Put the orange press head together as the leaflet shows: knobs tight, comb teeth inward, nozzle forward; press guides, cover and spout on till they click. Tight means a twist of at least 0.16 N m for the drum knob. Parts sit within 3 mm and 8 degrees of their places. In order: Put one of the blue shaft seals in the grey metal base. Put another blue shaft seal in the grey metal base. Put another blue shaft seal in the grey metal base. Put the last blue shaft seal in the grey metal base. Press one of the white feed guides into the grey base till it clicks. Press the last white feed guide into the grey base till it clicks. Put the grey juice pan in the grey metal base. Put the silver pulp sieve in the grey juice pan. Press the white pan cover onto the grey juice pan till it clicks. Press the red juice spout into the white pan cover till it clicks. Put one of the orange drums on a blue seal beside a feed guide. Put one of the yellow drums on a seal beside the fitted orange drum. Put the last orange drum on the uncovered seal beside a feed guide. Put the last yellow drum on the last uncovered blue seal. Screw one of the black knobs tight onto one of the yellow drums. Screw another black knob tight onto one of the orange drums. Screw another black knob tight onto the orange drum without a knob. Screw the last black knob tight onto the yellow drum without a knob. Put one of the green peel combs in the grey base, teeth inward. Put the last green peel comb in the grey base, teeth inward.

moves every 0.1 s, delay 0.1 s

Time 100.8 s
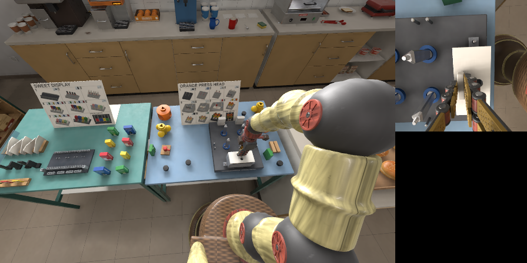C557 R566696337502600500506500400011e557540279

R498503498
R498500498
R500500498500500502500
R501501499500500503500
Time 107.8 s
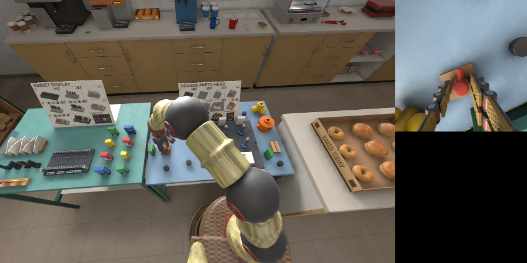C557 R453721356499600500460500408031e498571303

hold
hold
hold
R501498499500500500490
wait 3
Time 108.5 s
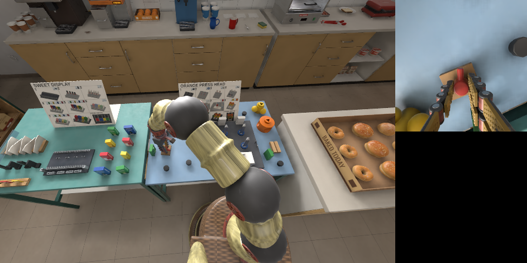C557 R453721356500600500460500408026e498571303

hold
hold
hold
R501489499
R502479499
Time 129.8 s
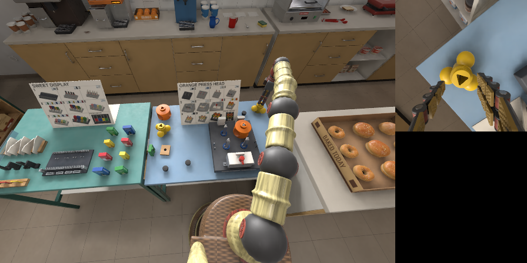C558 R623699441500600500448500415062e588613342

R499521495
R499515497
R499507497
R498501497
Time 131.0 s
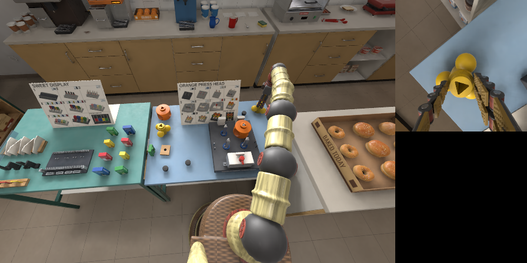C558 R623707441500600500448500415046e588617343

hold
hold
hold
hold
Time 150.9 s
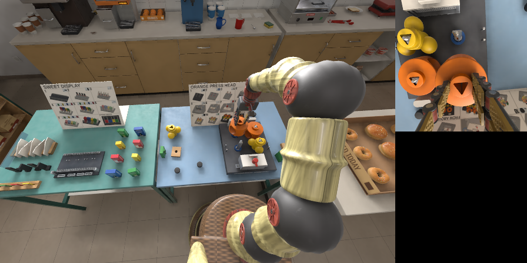C557 R567678379500600500400500500041e558544295

hold
hold
R501505499
R501514499
R500521499
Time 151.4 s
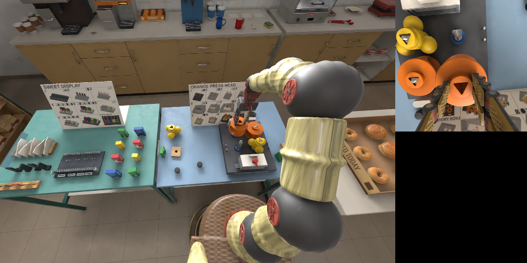C557 R567680379500600500400500500041e558545296

R501522499
R501521498
R501518498
R501513498
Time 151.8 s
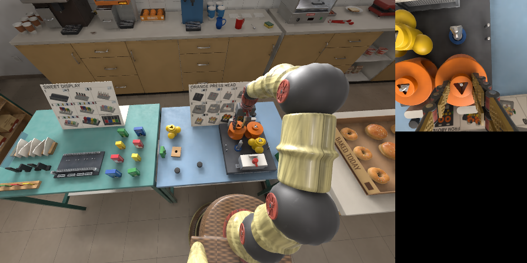C557 R567690378500600499400500500041e558549300

R501509499
R501503499
hold
hold
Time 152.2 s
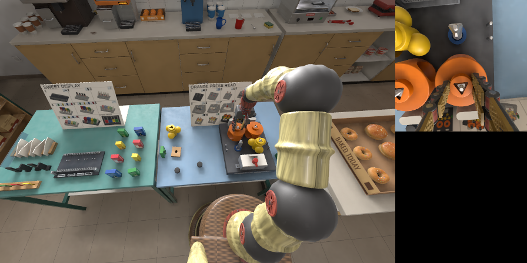C557 R567694379500600500400500500041e559551303

R501499499500500500515
R501498499
hold
hold
hold
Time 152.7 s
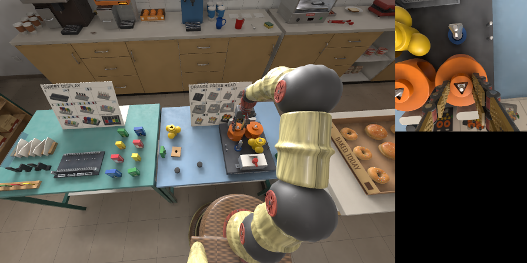C557 R567694379500600500400500500044e559551303

hold
hold
R500486499500500500506
R497474499
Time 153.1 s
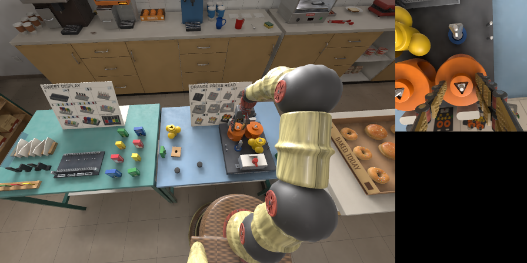C557 R567694379500600500400500500056e559551303

R483470500
R466476501
R453487504
R448498505
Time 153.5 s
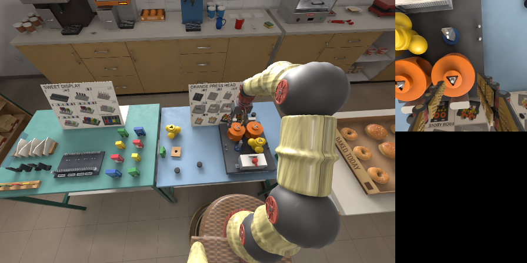C557 R560684380500600500400500500062e555547299

R447506504
R447507504
R447507503
R448507503
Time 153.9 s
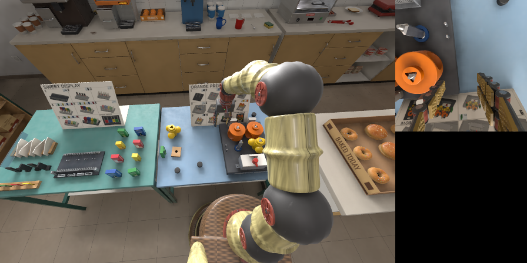C557 R538685382501600499400501500062e546548301

R448507504
R448508504
R447508505
R447507504
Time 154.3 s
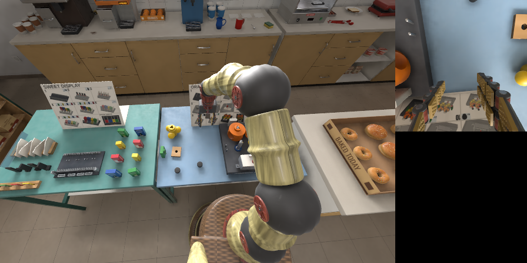C557 R515689384501600499400501500062e535553305

R447507504
R448507504
R448508504
R448507504
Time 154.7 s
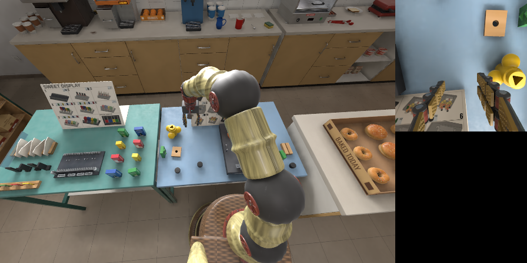C557 R493693386501600499400501500062e524559309

R448507504501500502500
R450507503
R459505503
R471503502
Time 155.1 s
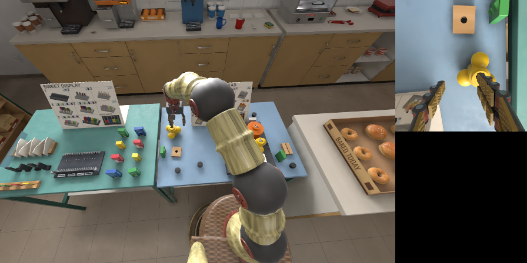C557 R471697388501600500400501500062e513566312

R486500500
hold
hold
hold
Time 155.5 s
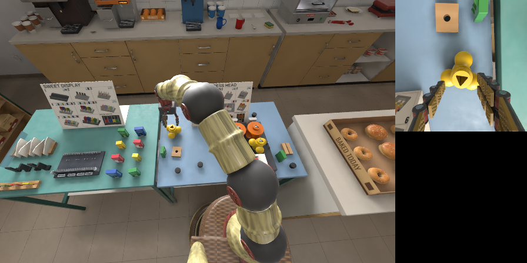C557 R463698389500600500400500500062e509569313

R501510500
R500520500
R500523498
R500517499
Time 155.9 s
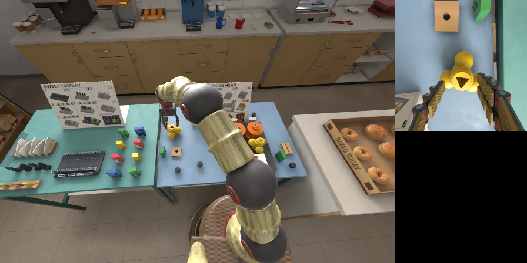C557 R463702390500600500400500500062e507572315

R502509498500499500500
hold
hold
R501498499500500501470
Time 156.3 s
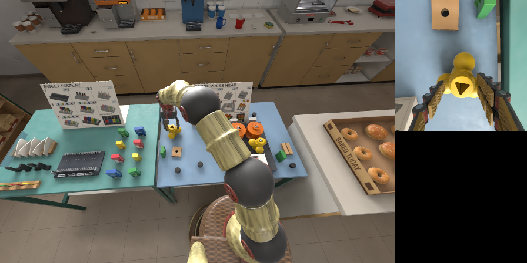C557 R463708389500600500400500499062e507575316

hold
R501498499
hold
hold
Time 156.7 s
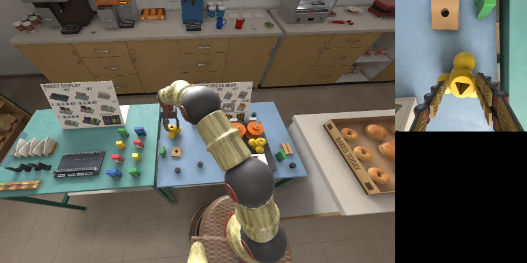C557 R463708389499600499400499499055e507575316

hold
hold
hold
hold
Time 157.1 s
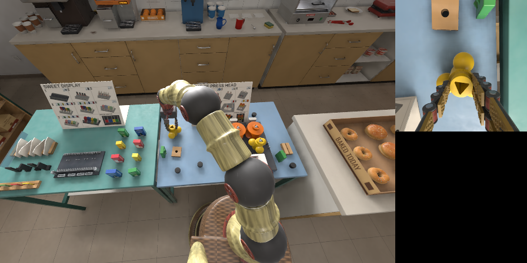C557 R463707389499600500400499499041e507575316

hold
R503488498
R508476496
R521468493501499500500
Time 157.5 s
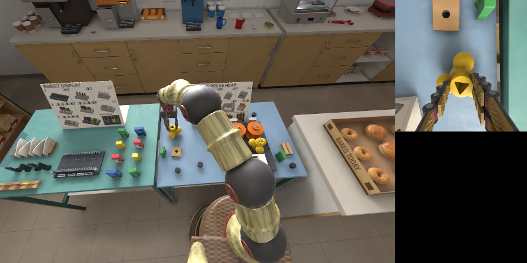C558 R464705389499600500400499499040e508574315

R536468487500498500500
R546472484500497500500
R549476485500497500500
R549480484499497499500
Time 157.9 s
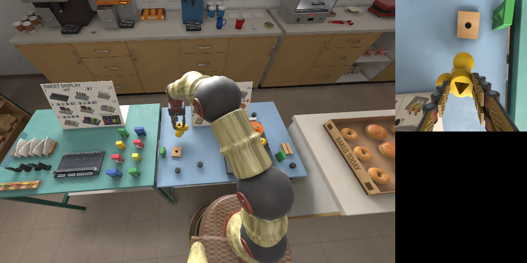C557 R478694384499600501400499495040e516562309

R548480484499497499500
R549480484500497499500
R550480483500496499500
R550479483499496499500
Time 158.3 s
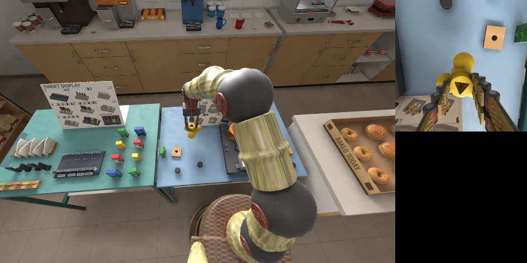C557 R499686377499600501400499491040e528551301

R550479484499497499500
R549480484500497499500
R549480483500497499500
R550480483499497499500
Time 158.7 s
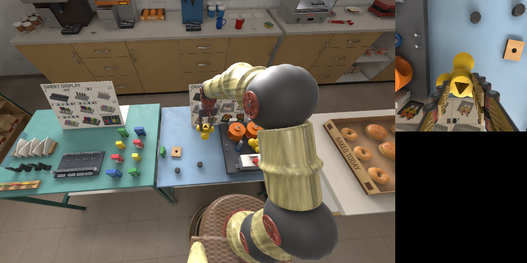C557 R519679370499600501401499486040e538543291

R550480484499497499500
R550480484500497499500
R550480484500497499500
R550480484500497499500
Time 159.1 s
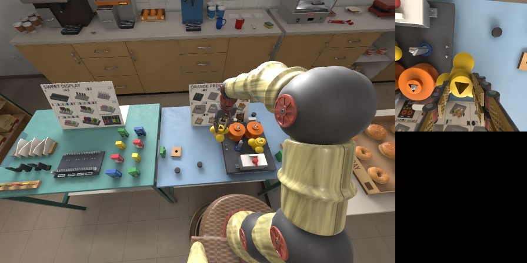C557 R539671364499600500402499481040e547537282

R550481484499496499500
R550485483499496499500
R549490484500497499500
R539498488500498499500
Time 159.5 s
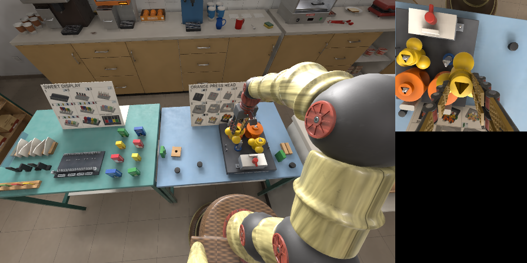C557 R560665357499600500403499476040e553534273

R526505492
R512505496
R504501499
hold
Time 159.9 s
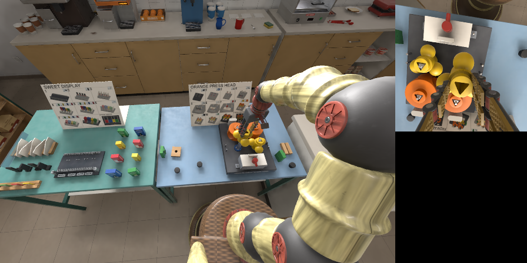C557 R568667354499600500403499475040e556534271

hold
R500506499500499500500
R500514499500499501500
R500516499
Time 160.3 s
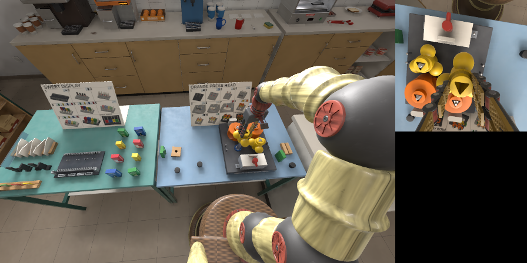C557 R568669354500600499403500474040e556534273

R501512500
R501512499500500500500
R501512498
R500507498
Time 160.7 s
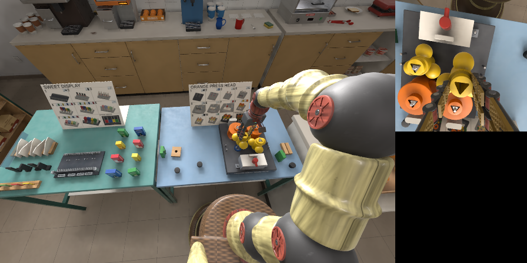C557 R568676354499600499403499474040e557536277

hold
R500497499
hold
R501499499
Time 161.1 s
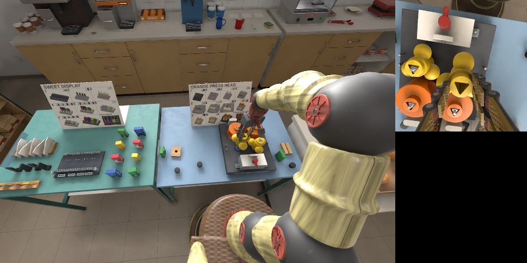C557 R568678354499600500403499474040e557537278

R501506499
R501514499
R500520499
R500523499
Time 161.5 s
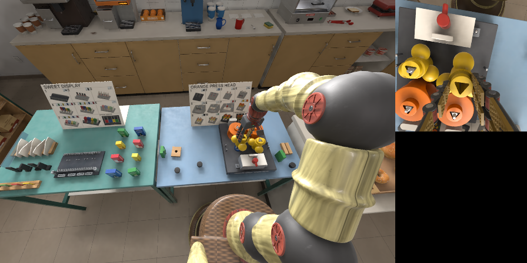C557 R568682354499600499403499474040e558538280

R501522499
R501518499
R501513498
R500509498
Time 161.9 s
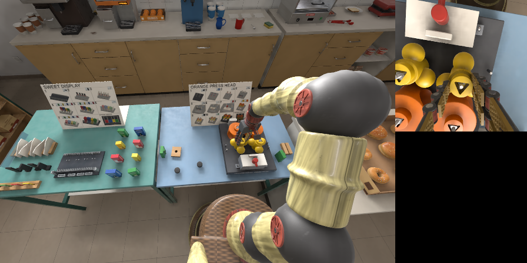C557 R568692354499600499403499474040e559542286

hold
hold
R500499499500500500515
R500498499
hold
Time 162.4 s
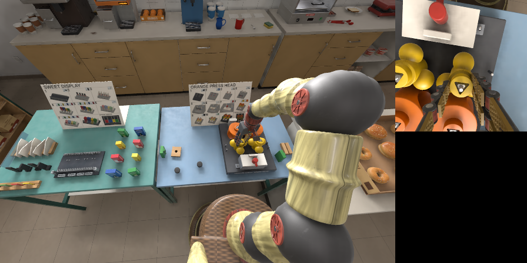C557 R568694354499600499403499474040e559543288

hold
hold
hold
hold
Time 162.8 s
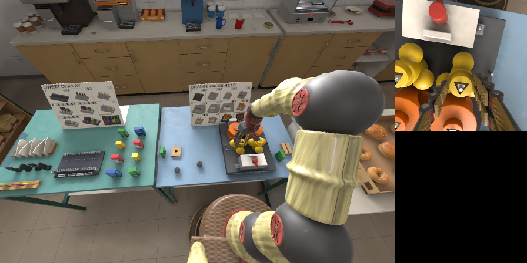C557 R568694354499600499403499474052e559543288

hold
R501487498
R498475497500499500500
R488470494500492500500
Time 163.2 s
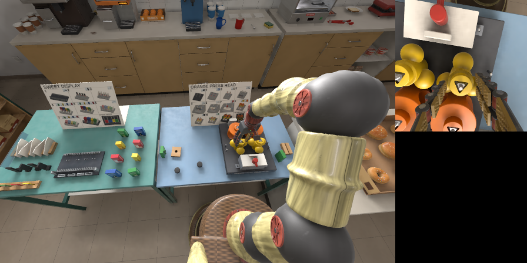C557 R568690353499600499403499474056e558542286

R477475489500485500500
R468487486500480500500
R463500485500477500500
R461512483500476500500
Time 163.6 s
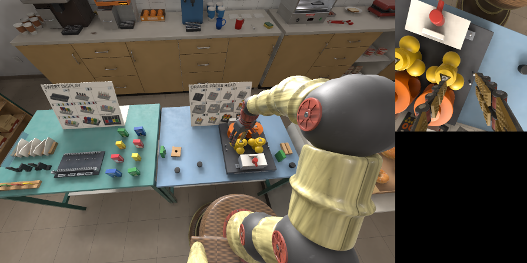C557 R558683350500600500412500453056e554537278

R461518484500476500500
R461522483500476501500
R461524483500476501500
R462525482500475501500
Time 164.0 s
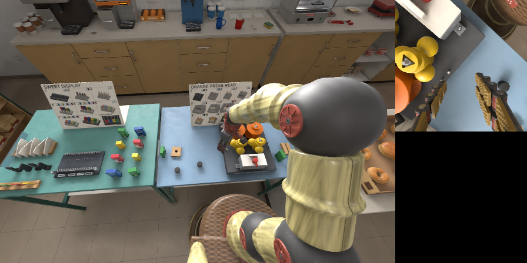C557 R541691343501600500434500425056e548539278

R462525483500475501500
R461525483500476501500
R461526483500476501500
R461525484500476502500
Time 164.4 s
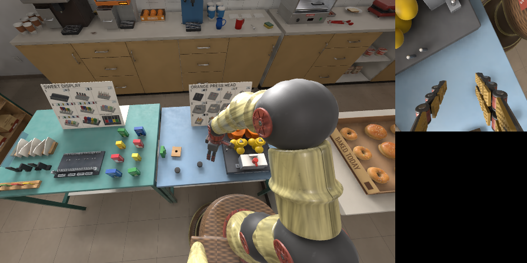C557 R524702337501600500465500406056e540543283

R463524484500477502500
R470519487501481501500
R480514489500486501500
R490506494500492502500
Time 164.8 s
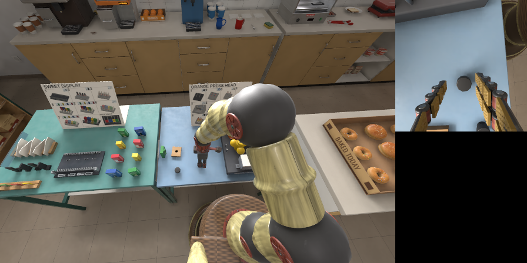C557 R510712331501600500496500400056e531548287

hold
hold
hold
R499505500500501500500
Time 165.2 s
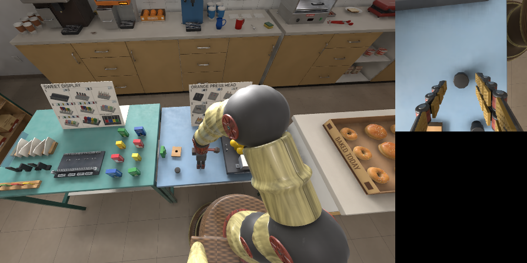C557 R509713330500600500500500400056e529550288

R498512500
R498517499
R499517498501501501500
R500514499501501501500
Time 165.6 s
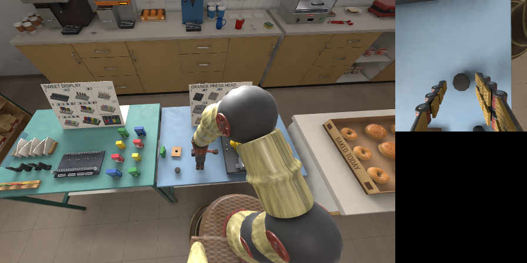C557 R508719330500600499499499400056e527553291

R501509499
R501504499
hold
hold
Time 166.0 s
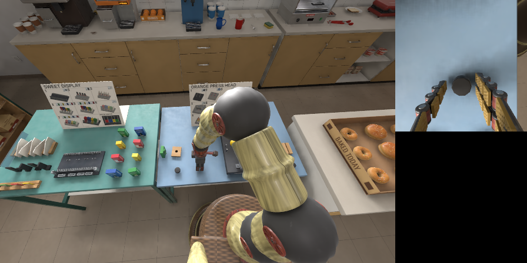C557 R508723330500600500499500400056e526556294

R501498499500500500469
hold
hold
R501499499
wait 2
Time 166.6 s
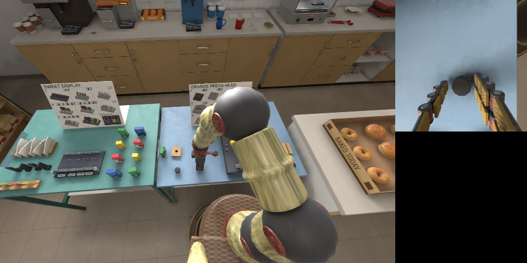C557 R508723330500600500499500400047e526556294

hold
hold
hold
hold
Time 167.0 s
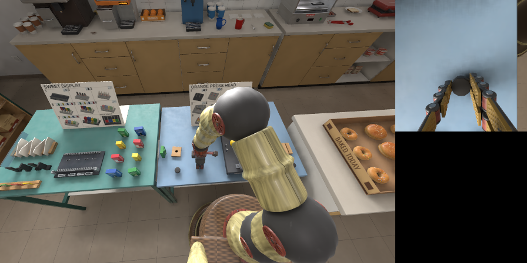C557 R508723330500600500499500400034e526556294

hold
hold
R503487500500499500500
R506475501500497500500
R517466505500491500500
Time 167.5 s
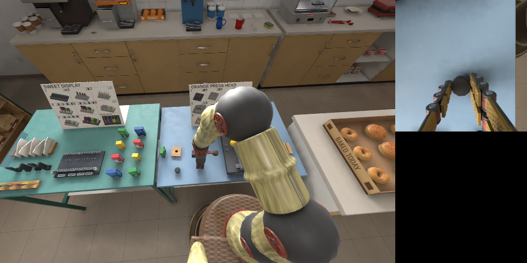C557 R508720330500600500500500400033e527555293

R529466510500485500500
R537468514500481500500
R540472515500480499500
R540474516500479498500
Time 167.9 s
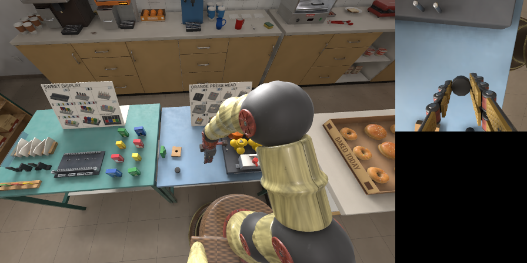C557 R520706335498600500522500403033e536547286

R540474515500479498500
R540473515501479499500
R540473515501479499500
R540473515500479499500
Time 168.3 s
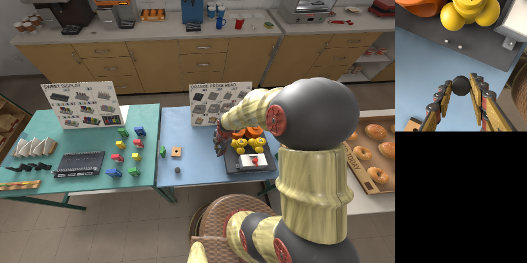C557 R537696341499600500551501414033e545541281

R540474515500479499500
R540474516500479499500
R541475516500479498500
R540479516500479498500
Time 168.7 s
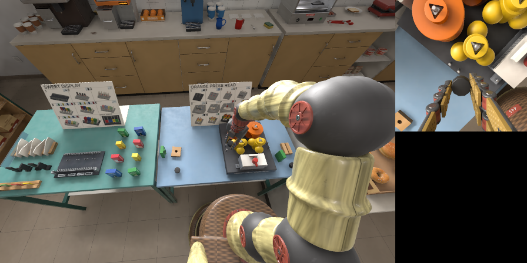C557 R553685348499600500575501433033e552538278

R538485514500480499500
R530496511500484499500
R521505507500489499500
R510505503
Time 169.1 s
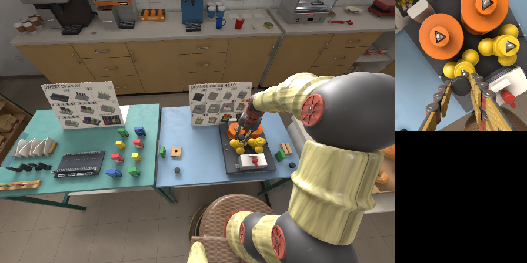C557 R566682354499600499589500455033e556538279

R503501500
hold
hold
R501503498
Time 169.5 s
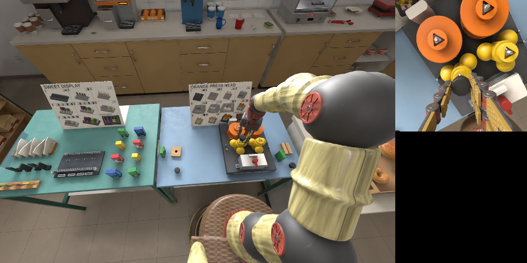C557 R568683354500600500590500457033e557539281

R502507497
R502508497
R501506498
R500505498
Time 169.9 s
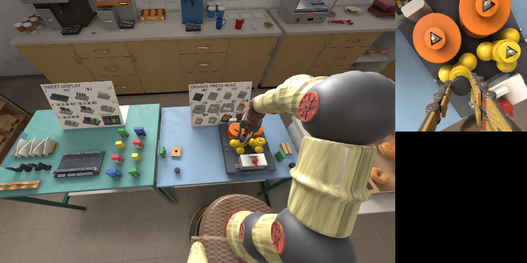C557 R568686353500600499590500457033e558540282

R500505498
hold
R501501498
hold
hold
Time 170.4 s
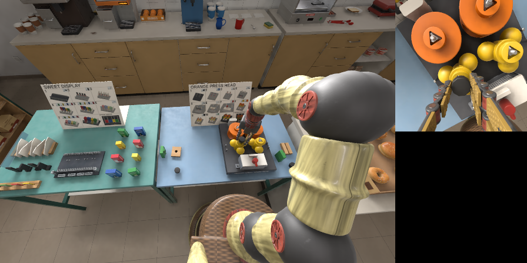C557 R568687354500600500590500457034e558540283

R501501498500522500500
R501501498500545500500
R501501498500555500500
R501501498500556501500
